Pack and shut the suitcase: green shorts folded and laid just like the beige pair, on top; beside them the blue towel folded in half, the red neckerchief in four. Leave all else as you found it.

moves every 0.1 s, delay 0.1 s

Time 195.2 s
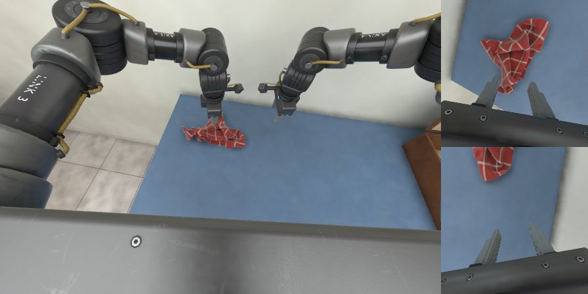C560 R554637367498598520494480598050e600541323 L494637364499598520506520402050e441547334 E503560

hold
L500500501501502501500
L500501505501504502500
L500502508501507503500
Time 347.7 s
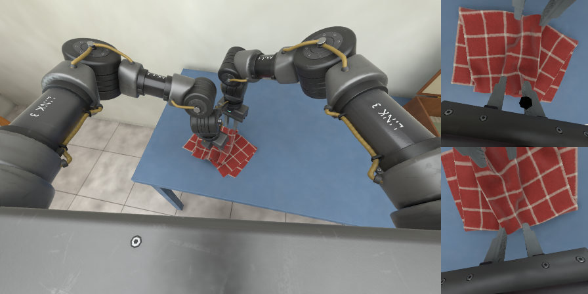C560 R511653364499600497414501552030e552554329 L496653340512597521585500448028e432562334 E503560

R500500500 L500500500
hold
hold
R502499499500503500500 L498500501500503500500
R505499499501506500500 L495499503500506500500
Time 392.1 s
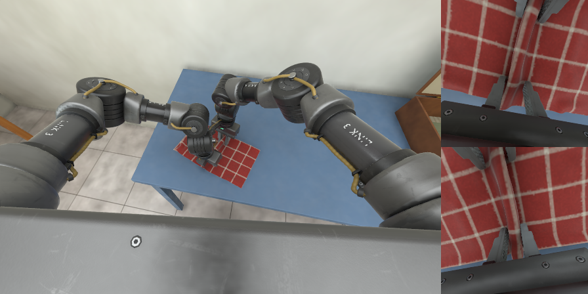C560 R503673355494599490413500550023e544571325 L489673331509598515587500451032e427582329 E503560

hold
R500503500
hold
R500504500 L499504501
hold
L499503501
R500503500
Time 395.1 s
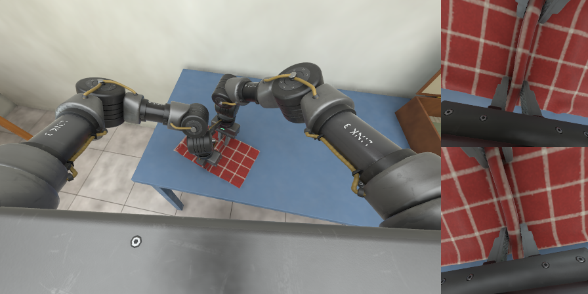C560 R503673355494599490413500550020e544571325 L489673331509598516587500451022e427582328 E503560

R500503500500500500497 L500503500500501500495
hold
R501503499500500500497
hold
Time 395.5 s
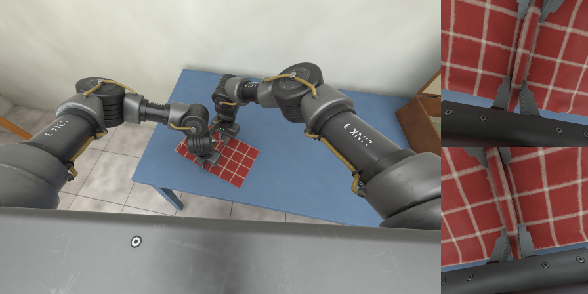C560 R503673355494599490413500550014e544571325 L489673331509598516587500450017e427582328 E503560

R500503500499500500497 L500504500500500501494
hold
R500503500499500500495 L499503501499500500495
hold
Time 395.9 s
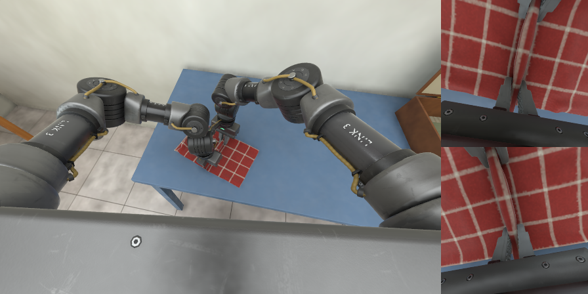C560 R503673355494599490413500550013e544571325 L489673331508598516587501450013e427582329 E503560

R501504500500500500494 L499503501500500500494
L499503500500500500494
R501503499 L499504500500500500495
hold
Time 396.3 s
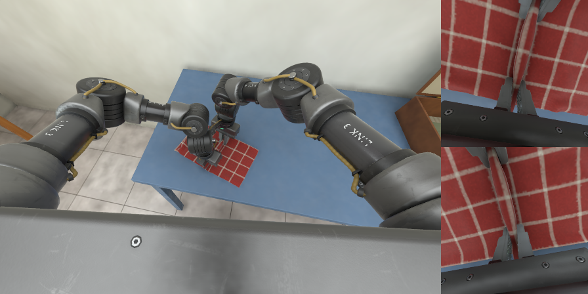C560 R503673355494599490413500550011e544571325 L489673331509598515587500451011e426582328 E503560

L499503500
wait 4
L499503501500500501500
R501502500 L499502501
R501502500499499500500
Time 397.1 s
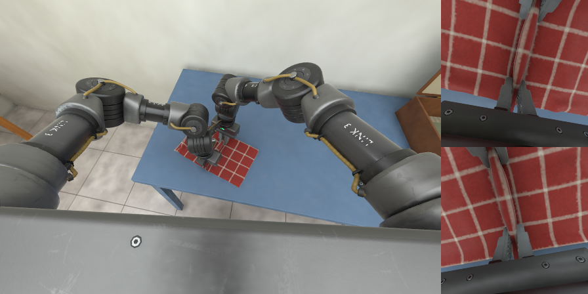C560 R503673355494599490413500550011e544571325 L489673331509598515587500451011e427582328 E503560

hold
R501501499
L499501501
hold
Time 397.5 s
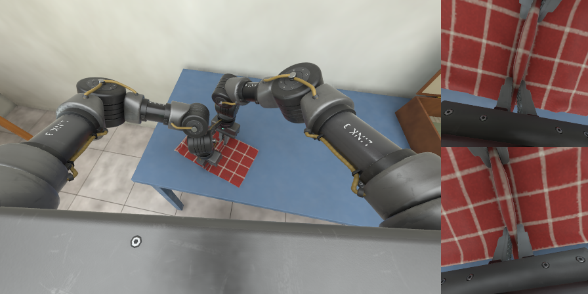C560 R503673355494599489413500549011e544571325 L489673331508598515587500451011e427582328 E503560

hold
L499501500
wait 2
R500499500 L499499500
R500497500 L499497500
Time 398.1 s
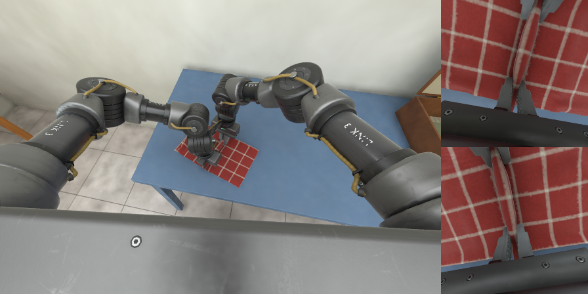C560 R503673355494599489413500549011e544570325 L489673330508599515587500451010e427582328 E503560

R500493501 L500494501
R500491501 L501491500
R500489500 L501489500
R500488499 L500488499
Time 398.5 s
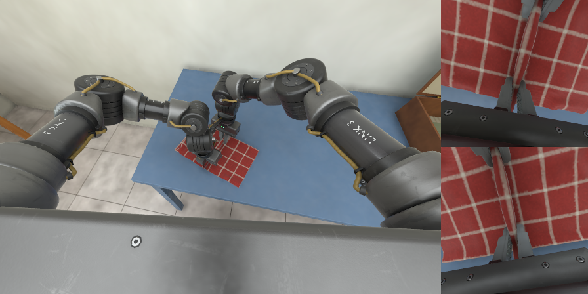C560 R503670355494599489413500549011e545569325 L489670331508598515587500451010e427581328 E503560

R500487500 L500488500
R500488500 L500488500
R500489500 L500489500
R500490500 L500490500
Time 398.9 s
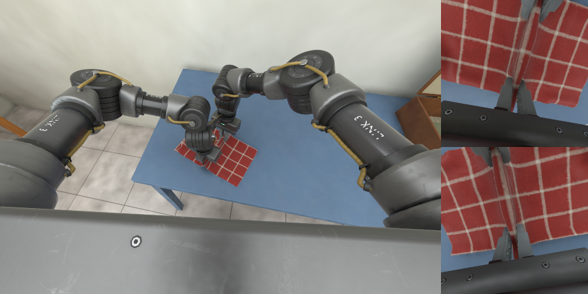C560 R503665355494599489413500549011e547564326 L489665330508598515587500451010e427577330 E503560

R500492500 L500492500e502490503
R500495500 L500495500e502488504
hold
L500499500
